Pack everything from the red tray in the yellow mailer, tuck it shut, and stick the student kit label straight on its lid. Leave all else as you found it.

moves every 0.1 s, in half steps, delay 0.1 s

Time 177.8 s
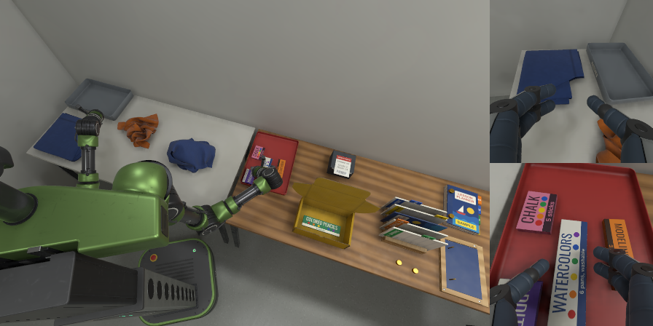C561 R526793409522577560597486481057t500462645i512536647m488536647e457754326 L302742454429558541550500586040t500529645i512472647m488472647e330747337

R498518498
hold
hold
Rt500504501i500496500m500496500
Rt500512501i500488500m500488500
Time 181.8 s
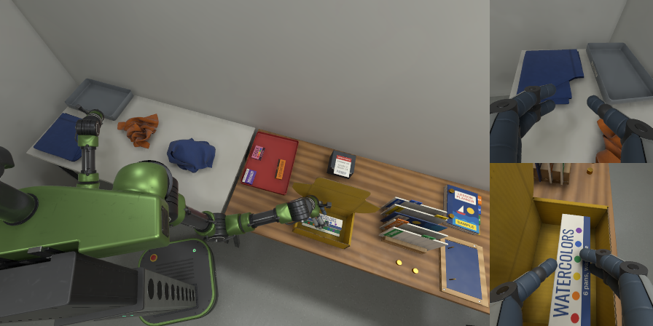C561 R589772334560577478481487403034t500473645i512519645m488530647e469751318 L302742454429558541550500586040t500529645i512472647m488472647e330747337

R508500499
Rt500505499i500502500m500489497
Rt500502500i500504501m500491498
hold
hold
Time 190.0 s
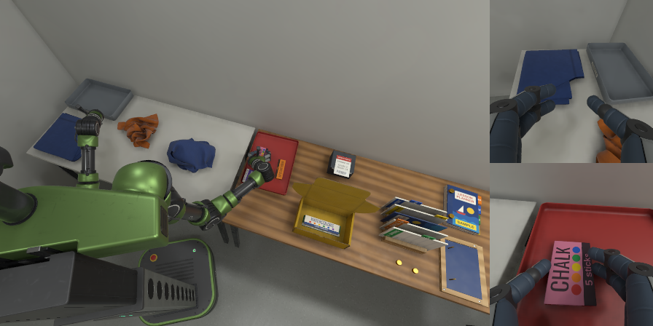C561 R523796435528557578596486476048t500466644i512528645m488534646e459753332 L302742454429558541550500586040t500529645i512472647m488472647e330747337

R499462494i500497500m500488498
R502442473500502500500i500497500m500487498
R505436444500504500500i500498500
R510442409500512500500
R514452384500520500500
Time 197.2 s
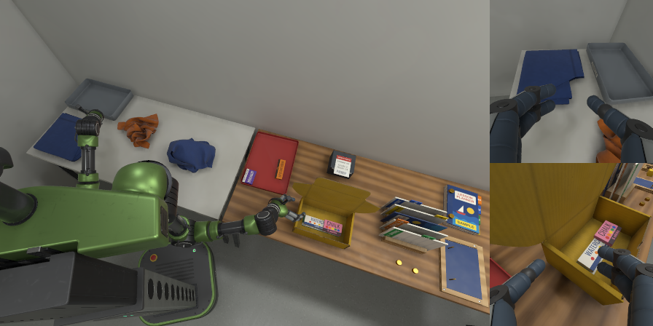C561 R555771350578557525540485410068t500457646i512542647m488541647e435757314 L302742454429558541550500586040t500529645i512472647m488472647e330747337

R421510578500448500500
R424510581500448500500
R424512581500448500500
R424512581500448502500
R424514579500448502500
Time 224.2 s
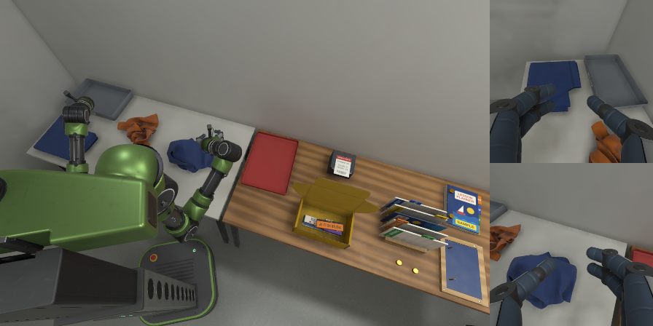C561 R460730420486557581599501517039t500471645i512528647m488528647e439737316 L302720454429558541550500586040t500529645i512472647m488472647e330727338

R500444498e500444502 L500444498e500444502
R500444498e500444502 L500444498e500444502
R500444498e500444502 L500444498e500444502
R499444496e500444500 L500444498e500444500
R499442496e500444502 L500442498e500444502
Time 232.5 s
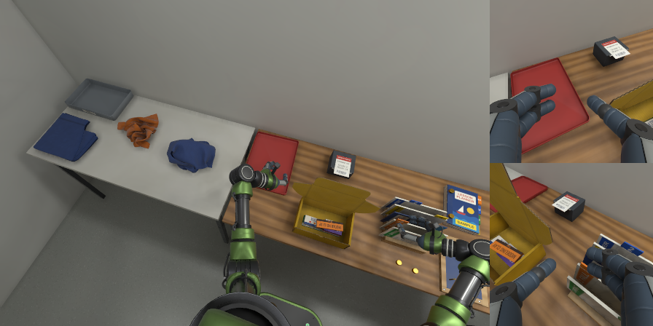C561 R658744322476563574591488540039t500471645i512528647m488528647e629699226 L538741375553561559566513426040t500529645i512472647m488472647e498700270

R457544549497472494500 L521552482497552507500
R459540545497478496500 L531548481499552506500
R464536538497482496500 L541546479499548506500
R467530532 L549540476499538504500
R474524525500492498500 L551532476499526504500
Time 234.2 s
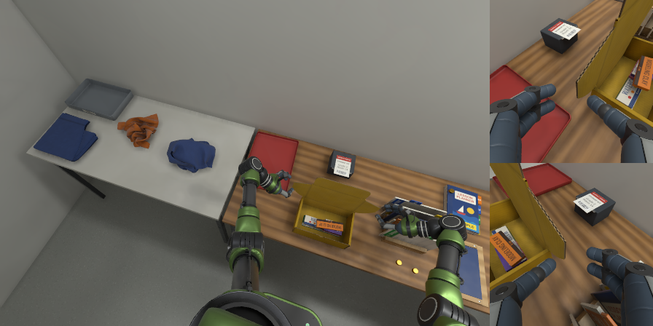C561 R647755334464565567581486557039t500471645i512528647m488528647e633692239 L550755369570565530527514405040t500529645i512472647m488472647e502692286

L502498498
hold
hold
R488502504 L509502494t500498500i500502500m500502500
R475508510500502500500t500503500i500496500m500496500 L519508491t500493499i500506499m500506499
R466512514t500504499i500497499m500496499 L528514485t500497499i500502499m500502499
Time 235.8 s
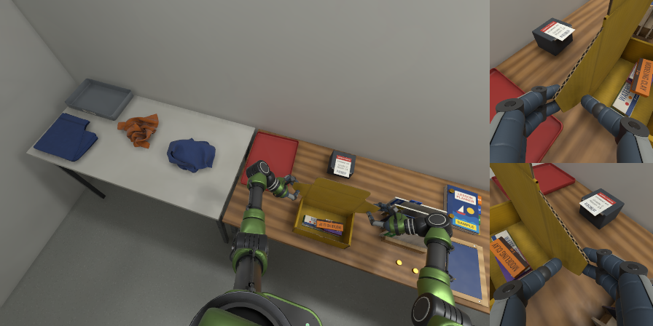C561 R639759337465565567581486557023t500480645i512520647m488519647e629693240 L557759366570565529527514405023t500520645i512480647m488480647e504692285

Rt500504500i500495500m500495500 Lt500495500i500505500m500505500
Rt500504500i500495500m500495500 Lt500495500i500505500m500505500
Rt500504500i500495500m500494500 Lt500495500i500505500m500505500
Rt500504500i500495500m500494500 Lt500495500i500505500m500506500
Rt500504500i500495500m500494499 Lt500495500i500505500m500506500
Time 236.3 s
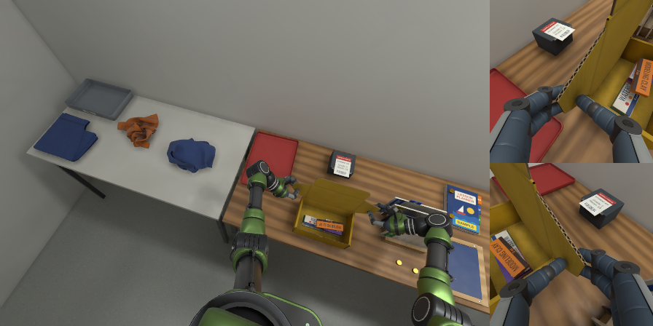C561 R639759338465565567581486557011t500485645i512514647m488513647e629693240 L557759366570565529527514405010t500514645i512487647m488486647e504692285

Rt500505500i500495500m500498499 Lt500495500i500505500m500501500
Rt500499500i500495500 Lt500501500i500505500
Rt500499500i500495500 Li500505500
Rt500502499i500500499 Lt500493497i500504498m500509497
Rt500510497i500496498m500493498 Lt500485493i500508495m500514494
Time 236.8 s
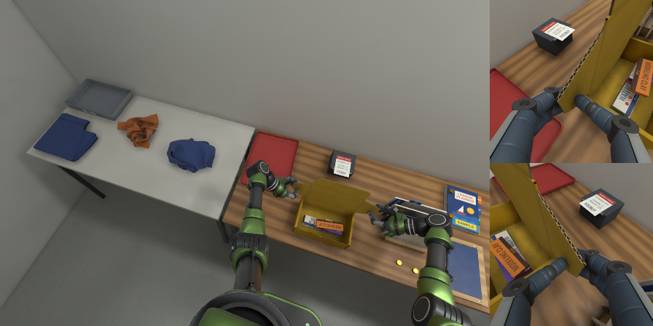C561 R639759337465565567581486557006t500486646i512507647m488512647e629693240 L557759366570565529527514405005t500512646i512494647m488487647e504692285

Rt500516493i500491495m500488495 Lt500479490i500512493m500518492
Rt500519491i500488494m500484493 L500496498t500481491
R497498496m500484492 L499496496t500483491m500516493
R493498485i500489495m500484493 L495496485502498500500
R487500472502502500500 L493500469502496500500t500484492
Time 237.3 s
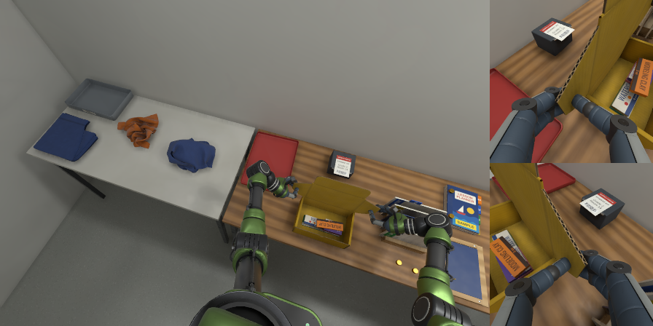C561 R638759337465565567581486557000t500491644i512505645m488510646e629693240 L557759366570565529526514405000t500509644i512495645m488490646e505692285

R479502457502504500500 L490502453
R472504450504506499500 L491504445504494497500
R465508449506508501500 L494508440503492495500
R462512453508512501500 L499512441505488495500
R463514461509518503500t500514493i500488494 L504514449507480493500
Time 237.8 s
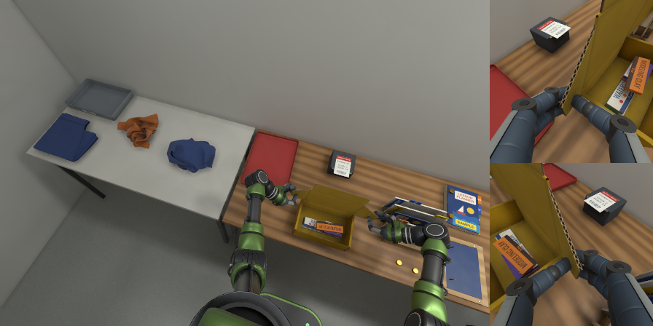C561 R634760329468563570584484553000t500492644i512506645m488508646e622700228 L556760356569564534531516406000t500507644i512494645m488491646e503700270

R465514469511526504500 L507514454507472491500
R466514475513534506500i500486493m500488494 L510514460508464487500i500514494m500513495
R466516479515540506500 L512516464508460485500
R467514483515544508500 L517516465506456485500
R465514485514546510500i500485493m500490496 L519514467503454483500
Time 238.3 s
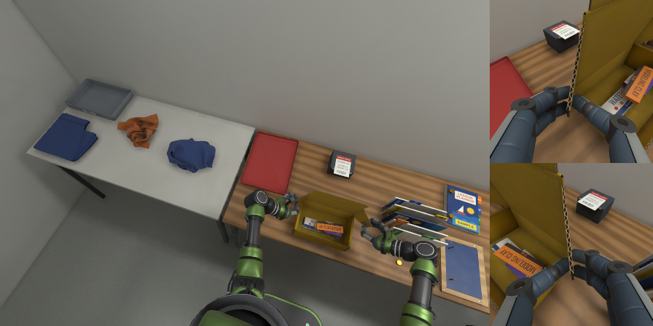C561 R628762324484556581594483531000t500492644i512506645m488507645e611705212 L557762349564556553554517417000t500507644i512494646m488492646e501705251

R464514490512548510500 L523514470501454484500
R465512494510548513500 L526512472501452484500
R463510498510548513500 L528512475499452484500
R464510500510548515500 L528510475499454484500
R460510500512546514500 L531510477501454482500i500515493m500510496
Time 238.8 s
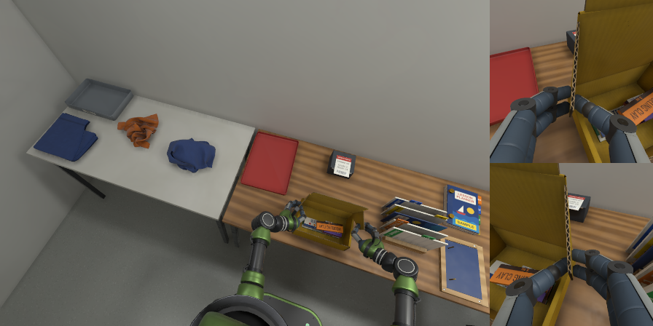C561 R623764322505550587599489500000t500492644i512507645m488506645e604706201 L560764345551550571577511437000t500508644i512493646m488493645e500706238

R458512503514544512500 L533512476503456481500
R458516503520542511500 L535516476509458478500
R460522500525536506500i500483492m500492497 L532522475515464479500i500516492m500509496
R469528495527526502500 L520528476519476483500
R480532491524514496500 L509530480520486487500
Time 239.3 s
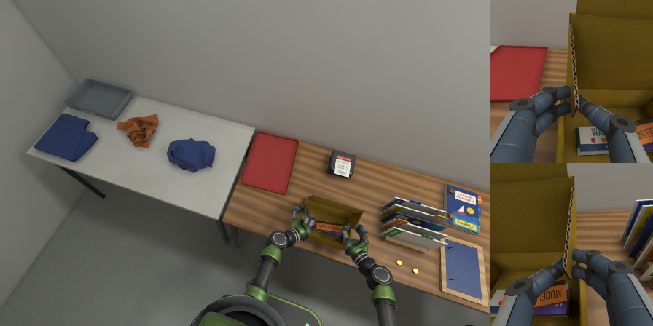C561 R615765323527539588596499471000t500492644i512508645m488505645e602706193 L566765341534539585593501462000t500508644i512492646m488494645e497706230

R488530490523504494500 L502530486521494491500
R494530489523500492500 L498530488523498492500
R500534488526498488500m500494498 L490534489529502493500
R508538485530496485500 L485536492533506493500i500518492m500507497
R514534486526494484500 L479532497532506495500
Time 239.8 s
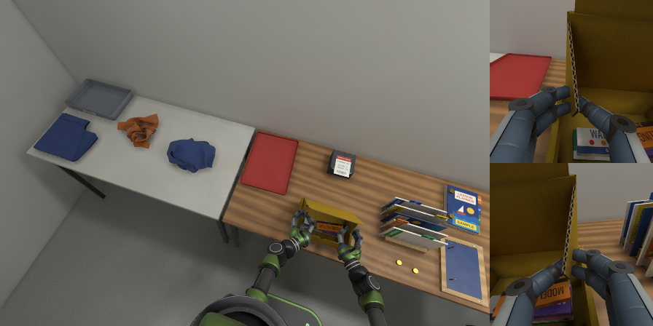C561 R614771321532522592594500467000t500492644i512508645m488505645e603706195 L566771338533522592594500466000t500508644i512492645m488494645e497706232

R516526487520494485500 L480524501524506498500
R513514492 L484514503514504500500
hold
R502502498502498498500
hold
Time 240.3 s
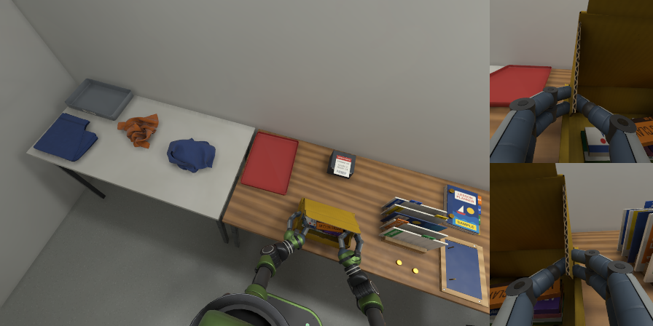C561 R616774319530509595595497470000t500492644i512506645m488506646e604706201 L563774338536509593593503463000t500508644i512493645m488493645e500707238

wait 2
Lt500492497i500508497m500505499
Lt500499500i500501500m500501500
Lt500502500i500499500m500499500
Lt500503500i500497500m500497500
hold
Ri500483492
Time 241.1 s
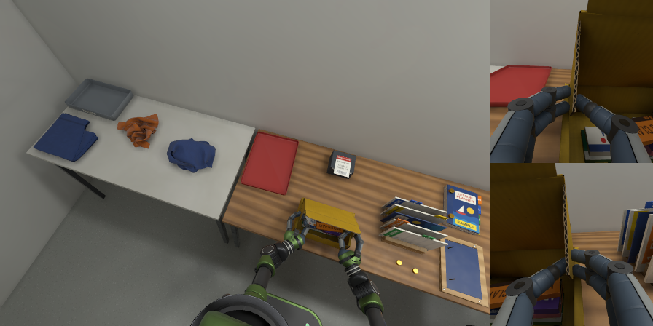C561 R616774319530509595595497470000t500492644i512506645m488506646e604706202 L563774338537509593593503463003t500511645i512491646m488491646e500706238

Li500499500m500498500
Lt500502500i500498500m500498500
L496498488502500500500t500507500i500493500m500493500
L490494473i500493501
L480488451i500494501
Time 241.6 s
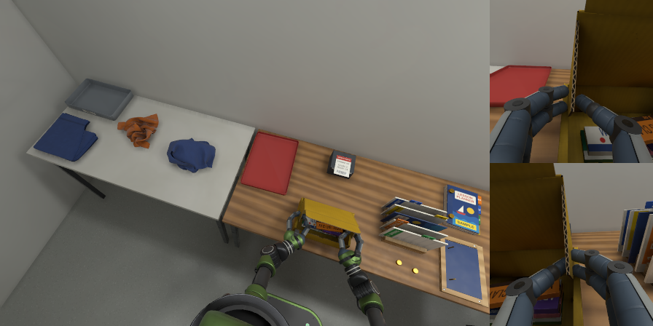C561 R616774319530509595595497470000t500492644i512506645m488506646e604706202 L562774337537509593593504463014t500516645i512485646m488485646e500707237

L468478428t500503501m500497501
L459458420501504506500
L452428427501506516500
L455404445502510526500t500509500i500491500m500491500
L459396460502514536500t500517500i500482500m500483500
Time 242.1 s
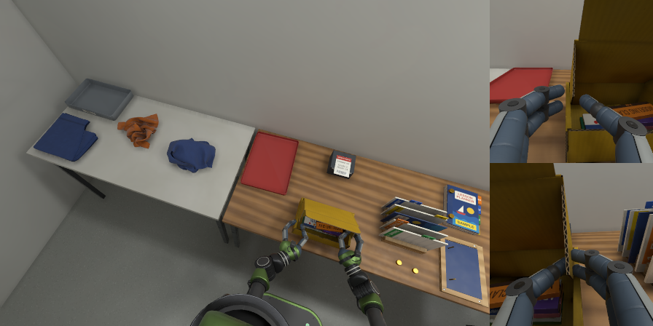C561 R616774319530509595595497470000t500492644i512506645m488506646e604706202 L556767324538511592592508461020t500519646i512482646m488482647e493705221

L465398473503516542500
L471402482503516546500i500489500
Ri500483491 L476404492503516546500
L484404499503516546500
L489404508501516546500
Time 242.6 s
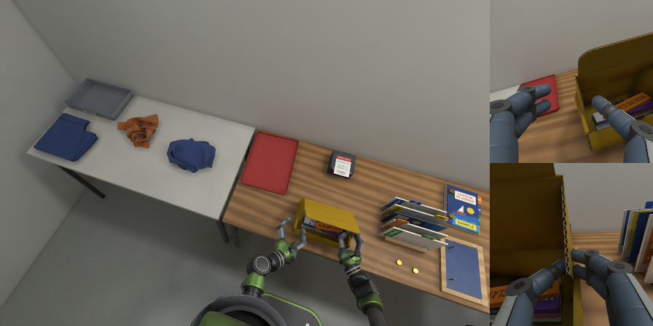C561 R616774319530509595595497470000t500492644i512506645m488506646e604706202 L550747319544521587580534451053t500536646i512466647m488466647e489700202

L497406517502516548500
L504408526502516548500
L513412532502516548500
L522414537501516546500
L529418542503516546500
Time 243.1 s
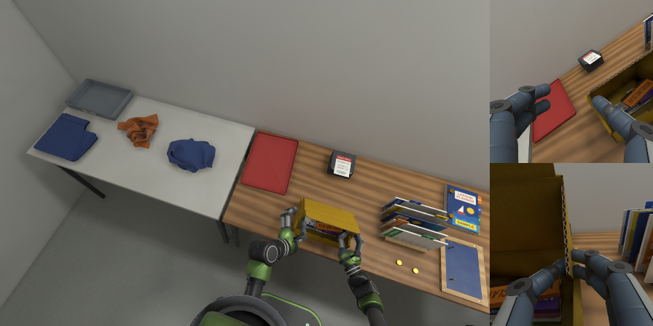C561 R616774319530509595595497470000t500492644i512506645m488506646e604706202 L551729323545535582559558443054t500536646i512465647m488465647e490700204

L538424545503516546500
L548432545501516546500
L558442545501518546500
L570452541501518546500
L579468536501518546500
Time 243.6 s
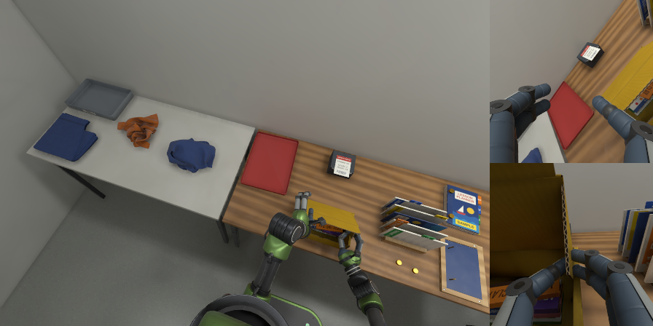C561 R616774319530509595595497470000t500492644i512506645m488506646e604706202 L560715332541548578530573439054t500536646i512465647m488465647e494706225

L588482528501516546500
L590498518501516546500
L590512508501518546500
Rt500514493i500482490 L588530490501518544500
L583552472501516542500
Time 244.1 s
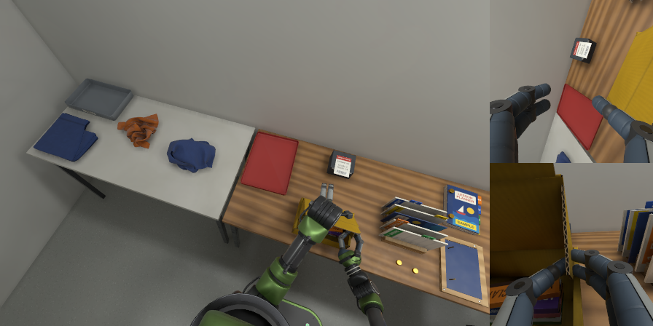C561 R616774319530509595595497470000t500492644i512506645m488506646e604706202 L577714337532559574498578438054t500536646i512465647m488465647e508705246

L562564458501512534500
L534564448502508522500
L508556448
L493546455
L488538461496502503500
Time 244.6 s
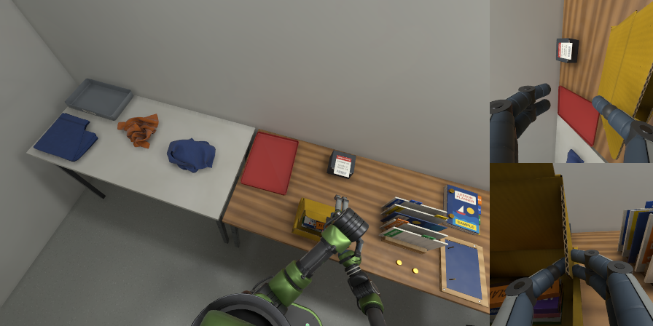C561 R616774319530509595595497470000t500491644i512506645m488506646e604706202 L586727328525564572479577440054t500536646i512465647m488465647e513705246

L486536464492502503500
L486538466488500504500
L486544466485500505500
L489548471483500505500
L492554477481500507500
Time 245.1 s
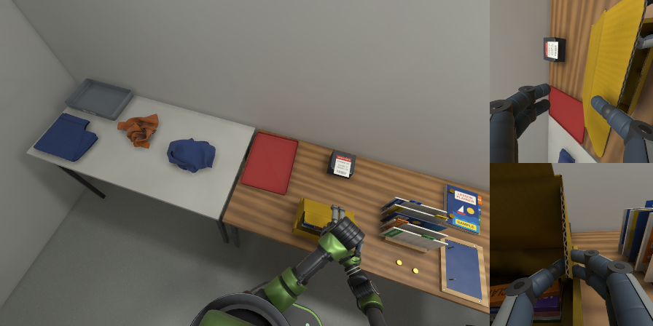C561 R616775318530509595595497470000t500491644i512505644m488506646e604706202 L584734322524569568477572435052t500534645i512465647m488465647e510706244

L494560487481500507500t500503500
L498560498481500507500
L501562508481500507500
L505558517481500507500t500506501
L508556525477500508500t500500501i500501500m500502500
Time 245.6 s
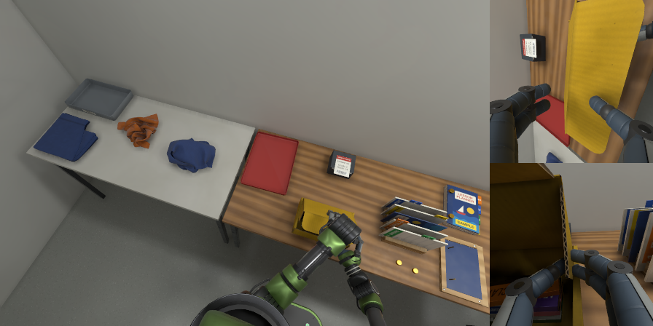C561 R616775319530509595595497470000t500491644i512505644m488506646e604706202 L584745321520579558473562426050t500532645i512465647m488465647e511705246

L511552533475500508500t500496500i500504500m500505499
R500498498 L512548535473500508500t500490498i500508499m500509498
L512544535471500511500t500484496i500514497m500514497
Rm500494498 L509538531471500509500t500504501i500501500m500500501
L508528523475500508500t500507502
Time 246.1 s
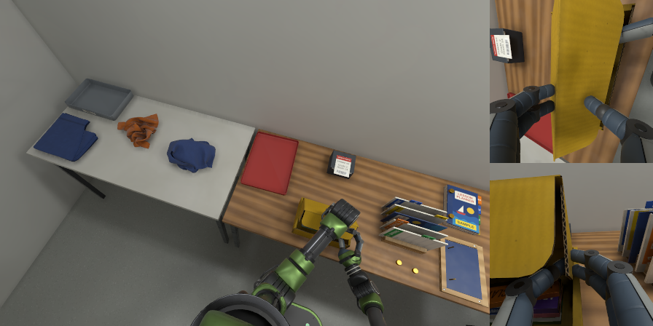C561 R616774319530509595595497470000t500491644i512505644m488506646e604706202 L586755326515589543470545416034t500524643i512473645m488473645e520702255

L502520514483500505500t500511503i500496502m500496502
L501512506490500504500t500508502
Lm500499500
hold
Lt500495499i500504499m500504499
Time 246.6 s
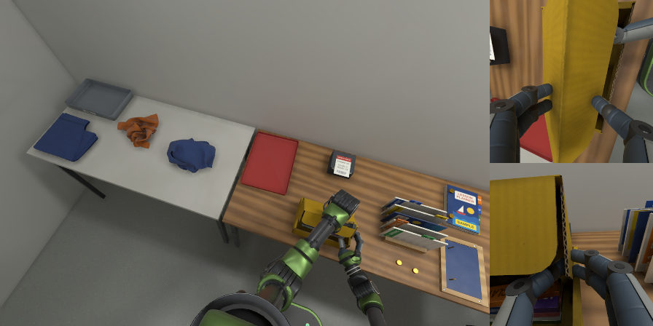C561 R616775319530509595595497470000t500491644i512505644m488506646e604706202 L587758328512594533468535412051t500536646i512468647m488468647e526699263

Lt500492499i500505499m500506499
Rt500511495i500487493m500496498
Rt500504498i500495498m500499499 Lt500493499i500505499
Rt500499500i500501500m500501500 L498500500m500506499
Rt500498500i500502500m500502500
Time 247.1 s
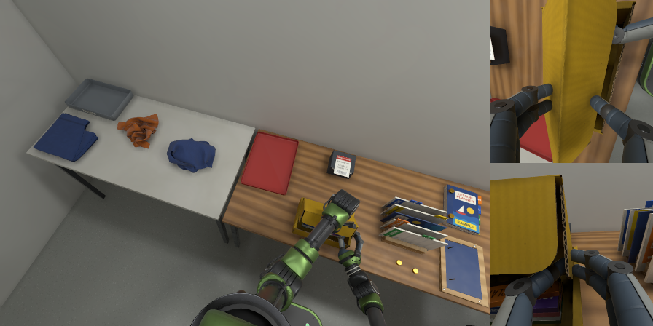C561 R616775319530509595595497470001t500489645i512507645m488507646e604706202 L587758328512593534468536412047t500533646i512469647m488469647e526699263

Rt500497500i500503500m500503500 Li500505499
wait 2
Ri500502500m500504500
R497498496t500496500i500506501m500507500
R493496481t500494501i500508502m500508501
R486492462
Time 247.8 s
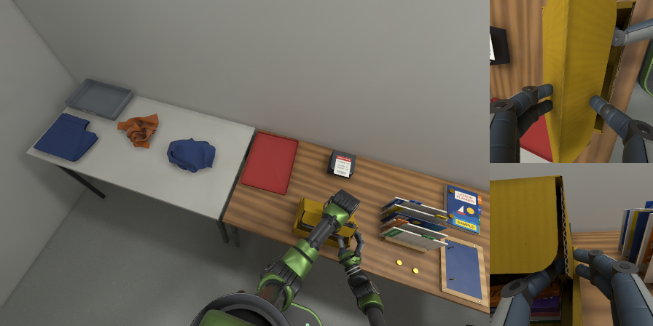C561 R616775319530509595595497470010t500485645i512512645m488513646e604706202 L587758328512593533468536412046t500533645i512469646m488469647e526699263

R479488434
R474484415500500502500i500502500
R479490396493500509500
R490496390485498519500t500496500i500504500m500504500
R510506399476496528500t500492500i500509500m500508500
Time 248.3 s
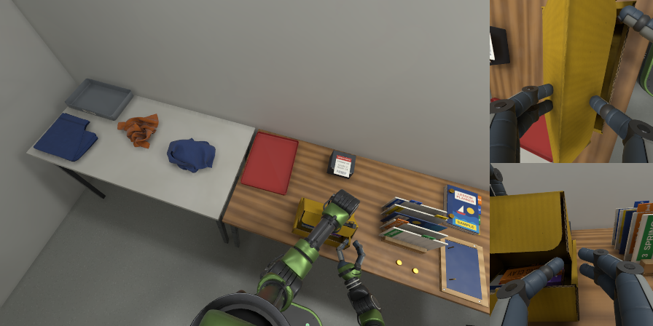C561 R613773302529514595596500471020t500481646i512518646m488518647e600705183 L587758328512593534468536412046t500532645i512469646m488469647e526699263

R525514415473496535500t500492500m500508500
R538522433470496537500 L498504498506500497500
R548528448468496538500 L497508496512500496500
R561528466468494538500 L495514493521500493500
R570526481466494540500 L494520491529500489500
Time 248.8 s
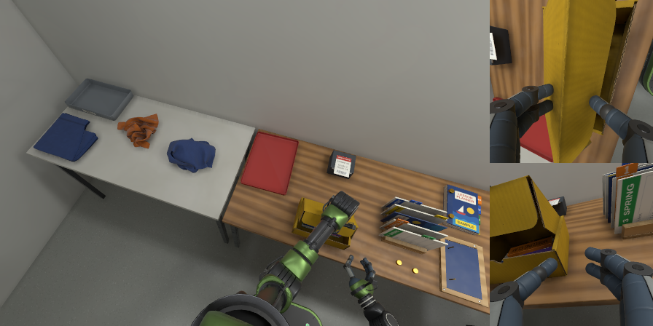C561 R619777289521536591595516472036t500473646i512526646m488526647e591703176 L587759328513592537469539413045t500532645i512470646m488470647e525699262

R575522500466494540500 L493530483536500486500
R575514514466496540500 L491536479540500485500
R572504531466496538500 L490542477540500485500
R566492544466496538500 L490542477538500486500
R555478554466496538500 L491538483534500486500
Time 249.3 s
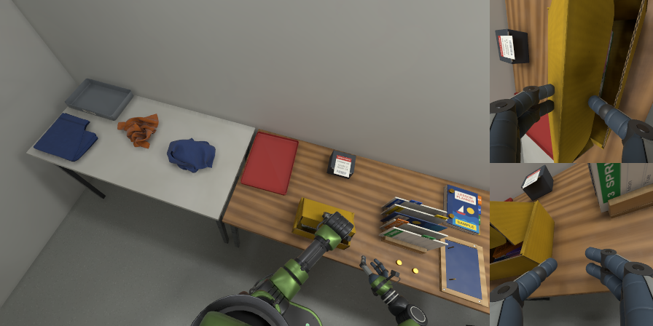C561 R634781291502561579588536470036t500473646i512526646m488526647e596706192 L585766325521578560474563427042t500531645i512471646m488471646e513705248

R546468559466496538500 L494530487525500490500t500498500i500502500m500502500
R532456562468494538500 L494516489502500500500t500499500i500501500m500501500
R520446562468494540500 L494506489481500507500t500501500i500499500m500499500
R509440557468494540500 L494498491463500512500t500502500i500498500m500498500
R499436555468496540500 L494496489456500515500t500501500i500501500m500501500
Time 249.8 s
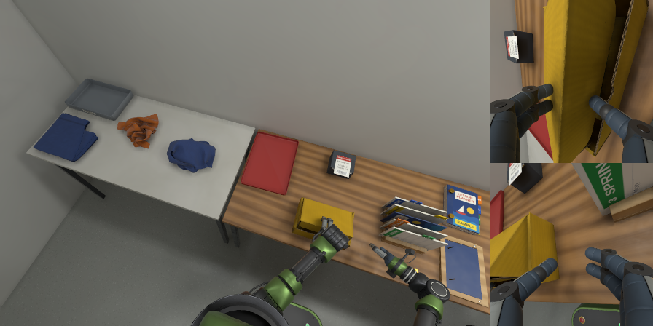C561 R641773303481576563577551462036t500473646i512526646m488526647e609706205 L584769322521577560474564427048t500533645i512468646m488468647e512705246

R492434550468494538500 L494494489452500516500t500501500i500500499m500501500
R486432549468494538500 L494494489454500516500t500504500i500497500m500496500
R480426550470494537500 L494500487465500512500t500505500i500495500m500494500
R475424549471496533500 L493506485479500507500t500504500i500496500
R474432543480498526500 L493512485t500503500i500496500m500496500
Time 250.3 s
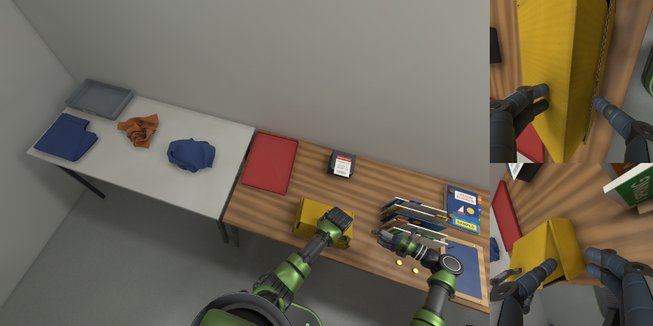C561 R638759313458580544564560453036t500473646i512526646m488526647e618704216 L584769320513592537469540413059t500538645i512462646m488461647e519702255

R477444534488498514500 L493516485t500502500i500497500
R481464519 L494520487
R489480510498500502500 L494526487
L494530489i500502500
L494534489m500503499
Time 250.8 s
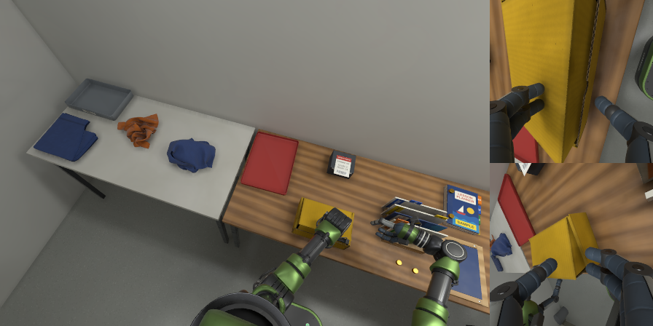C561 R635752318453579539561561449036t500473646i512526646m488526647e620703219 L583773318513592536469538413065t500540645i512457646m488457647e519703254

L494534491i500503500m500504499
L495532493i500504501m500505500
L497528494i500505501
L497524494m500505500
L497516496i500505500
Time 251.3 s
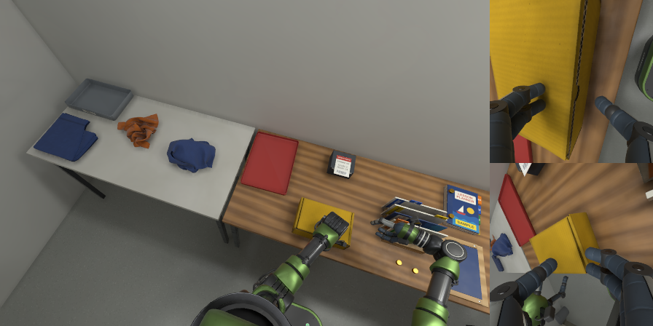C561 R635752318453579539561561449036t500473646i512526646m488526647e620703219 L582779317513592536469538413063t500540645i512459647m488460646e519703254

L497512496i500505500m500504500
L498506498
Li500505499
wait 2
L497484496m500501501
L497464494t500496500i500506500m500505500
